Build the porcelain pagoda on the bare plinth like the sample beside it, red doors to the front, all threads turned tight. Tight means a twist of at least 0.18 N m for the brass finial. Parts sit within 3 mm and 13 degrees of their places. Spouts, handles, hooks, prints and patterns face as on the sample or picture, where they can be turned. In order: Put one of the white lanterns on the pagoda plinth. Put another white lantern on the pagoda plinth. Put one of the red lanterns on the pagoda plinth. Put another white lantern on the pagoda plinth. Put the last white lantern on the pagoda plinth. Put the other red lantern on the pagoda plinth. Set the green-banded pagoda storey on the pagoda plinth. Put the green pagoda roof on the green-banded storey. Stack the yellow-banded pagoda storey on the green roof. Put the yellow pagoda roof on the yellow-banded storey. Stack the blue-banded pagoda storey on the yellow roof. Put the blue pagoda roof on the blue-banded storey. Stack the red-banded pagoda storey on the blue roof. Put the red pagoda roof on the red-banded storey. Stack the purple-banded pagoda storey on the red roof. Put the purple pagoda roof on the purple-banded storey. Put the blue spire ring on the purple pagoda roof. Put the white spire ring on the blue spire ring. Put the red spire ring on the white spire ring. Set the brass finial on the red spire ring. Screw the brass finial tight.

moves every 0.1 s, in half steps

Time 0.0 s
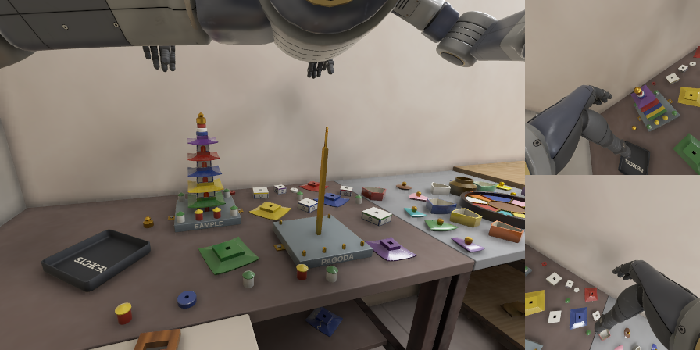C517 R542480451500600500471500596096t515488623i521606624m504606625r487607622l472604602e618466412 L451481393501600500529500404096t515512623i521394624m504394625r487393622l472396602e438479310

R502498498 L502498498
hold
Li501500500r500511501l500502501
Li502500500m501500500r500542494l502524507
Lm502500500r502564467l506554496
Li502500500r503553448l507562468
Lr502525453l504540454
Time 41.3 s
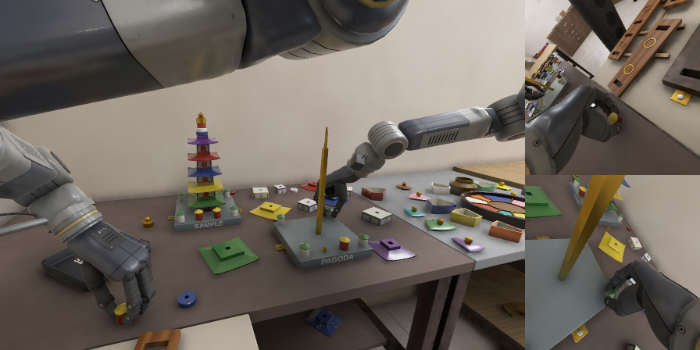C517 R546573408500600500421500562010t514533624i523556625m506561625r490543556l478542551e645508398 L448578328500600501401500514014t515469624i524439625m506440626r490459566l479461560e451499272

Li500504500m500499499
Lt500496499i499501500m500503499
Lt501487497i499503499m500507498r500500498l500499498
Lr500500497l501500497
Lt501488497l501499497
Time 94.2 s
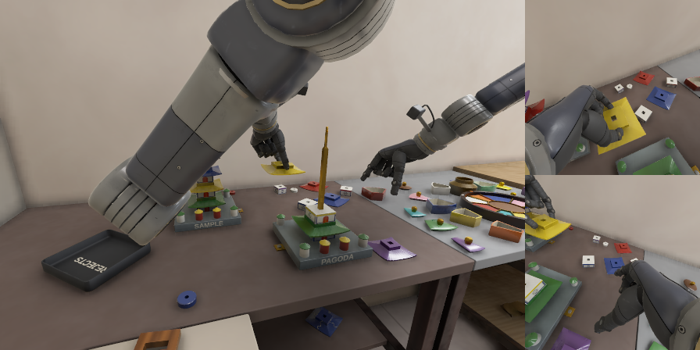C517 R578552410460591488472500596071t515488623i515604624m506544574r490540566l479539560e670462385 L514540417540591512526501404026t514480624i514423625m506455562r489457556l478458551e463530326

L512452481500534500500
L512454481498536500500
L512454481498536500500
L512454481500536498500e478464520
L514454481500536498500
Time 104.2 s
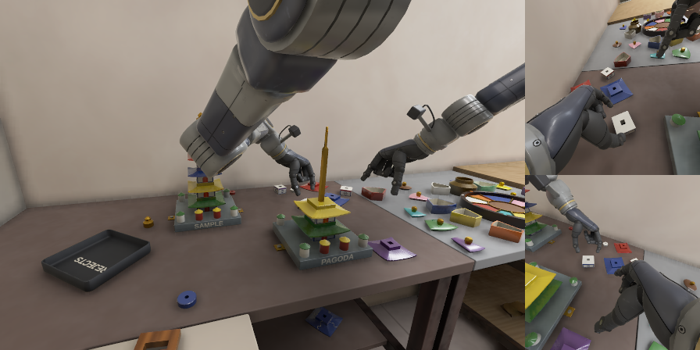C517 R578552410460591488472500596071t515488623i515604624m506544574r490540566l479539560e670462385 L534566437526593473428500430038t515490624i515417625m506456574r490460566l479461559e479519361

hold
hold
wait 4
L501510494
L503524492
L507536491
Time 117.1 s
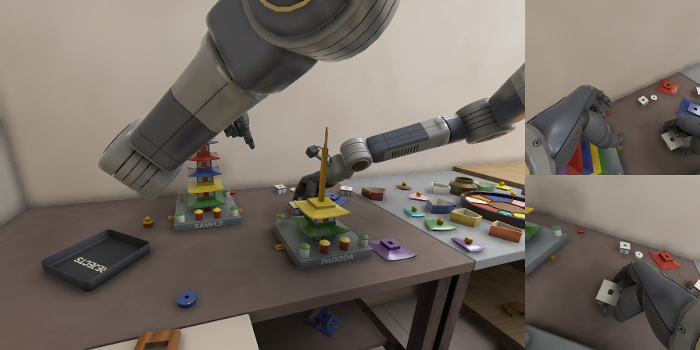C517 R529578430459591490476500597028t515517625i515576625m506544575r490540566l479539559e632510403 L490530435537593509524500403038t515490624i515417625m506457574r490460566l478461559e459520338

Rt501507499i501493499m500500499r500500499l500500499
Rt502516497i502485497m500500497r500500497l500500498
R500498498t502522495i503478495l500500497
Rm500500497r500500497
Rt501522495i502478495m500500497r500500497l501500497
Rm500500497r500500497
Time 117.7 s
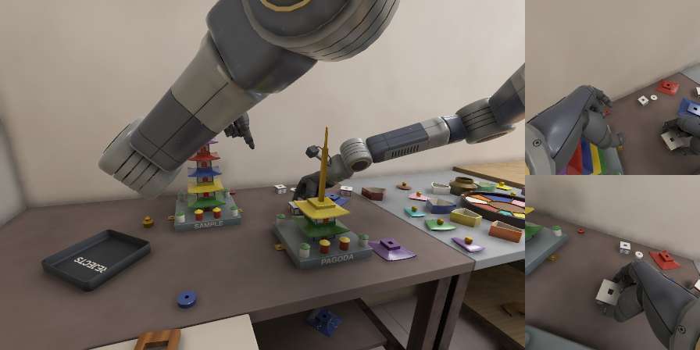C517 R529578430459591490476500597025t515519624i515574625m506544570r490540562l479539556e632510403 L490530435537593509524500403038t515490624i515417625m506457574r490460566l478461559e459520338

R500492498m500500497r500500497l501501498
R500482498t502521495m500500497r500500497l500500498
R502462498500498500500
R502440496500496500500m500500497r500501497l500500498
R503432492500488500500e510446519
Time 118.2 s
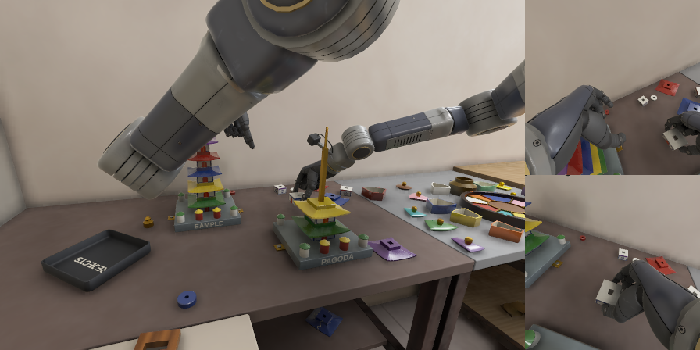C517 R529568429459590489473500596025t515519624i515574625m506544566r491540558l479539553e633506404 L490530435537593509524500403038t515490624i515417625m506457574r490460566l478461559e459520338

R502436486500480500500m500500497l500501499e512436519
R502442482500472500500e514432516
R504440480500468500500m500501498r499501499l500501499e515424514
R504438478500466500500e513414511
R503438476500464500500e505408509
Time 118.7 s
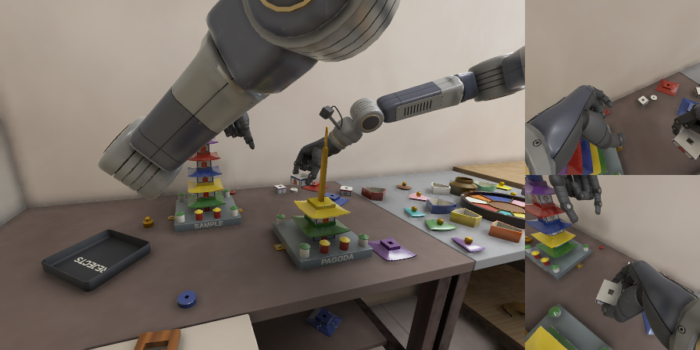C517 R529552424464591478447500585025t515519624i515574625m506545563r490541557l479541551e637486408 L490530435537593509524500403038t515490624i515417625m506457574r490460566l478461559e459520338

R503440476500464500500r500502499l500501499e500406504 Le500498502
R503440476500464500500e500418498
R502438478500464500500e507454495
R503438476498464500500
R503438474498464500500
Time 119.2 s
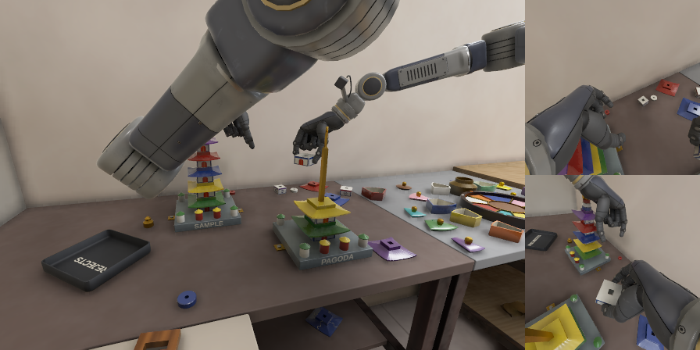C517 R530537419473591468424500565025t515519624i515574625m506545563r490543556l478542551e640470408 L490530435537593509524500403038t515490624i515417625m506457574r490460566l478461559e459520338

R503440474498462500500
R503438476500462500500
R501440474500462502500e494514503
R501442472500464502500e487502505
R503444468500464500500
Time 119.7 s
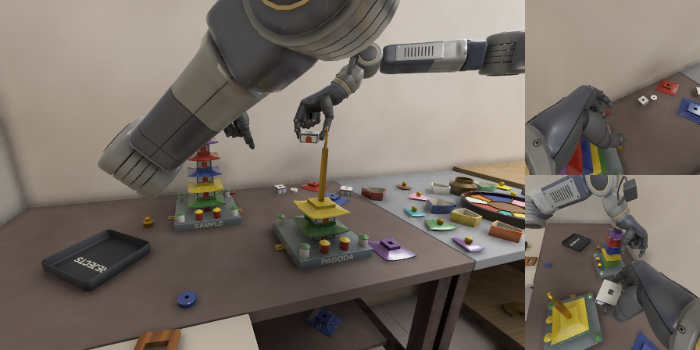C517 R531519411487591460405500532025t515519624i515574625m506545563r490543556l478542551e640473408 L490530435537593509524500403038t515490624i515417625m506457574r490460566l478461559e459520338

R504448464500464500500
R502454460500464500500
R505460454500464500500
R505466450500464500500
R506470446498466500500e475496507
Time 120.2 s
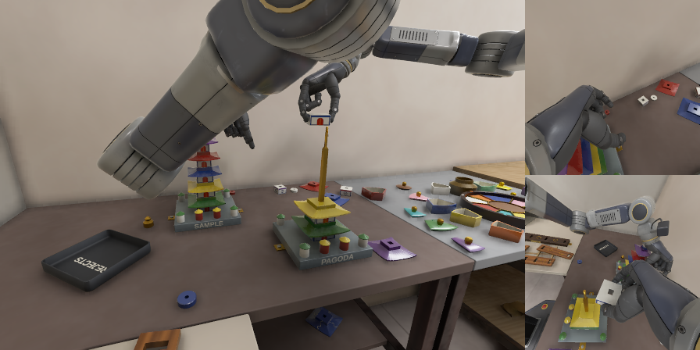C517 R533508399501591458400500497025t515519624i515574625m506545563r490543556l478542551e635474410 L490530435537593509524500403038t515490624i515417625m506457574r490460566l478461559e459520338

R506474442498466498500e473492507
R506480444500468498500e471494507
R505486452500472500500e477502506
R505496468500480502500e483506504
R504510482500490500500e490510503
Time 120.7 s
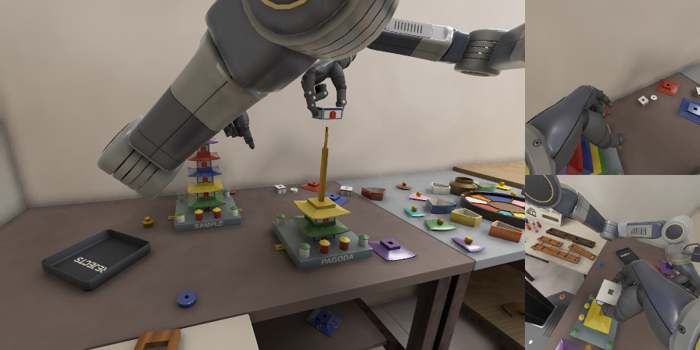C517 R535505387511591460404500473025t515519624i515574625m506545563r490543556l478542551e629473411 L490530435537593509524500403038t515490624i515417625m506457574r490460566l478461559e459520338

R503512490e494506501
Re500502500
hold
hold
hold
R502506498
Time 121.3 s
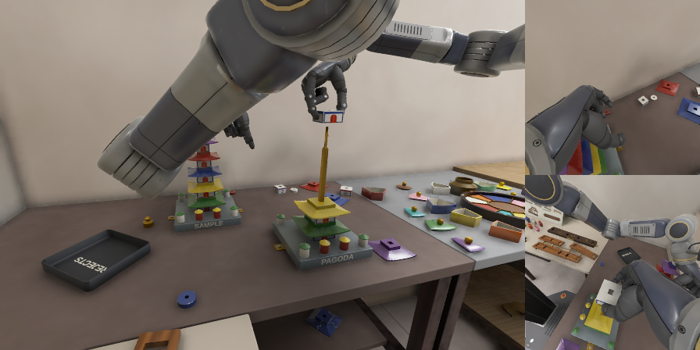C517 R535506387512591460404500472025t515519624i515574625m506545563r490543556l478542551e629473411 L490530435537593509524500403038t515490624i515417625m506457574r490460566l478461559e459520338

R502516498
R502526498500498502500
R502532498
R502540498500500500500
R502546498e500516500
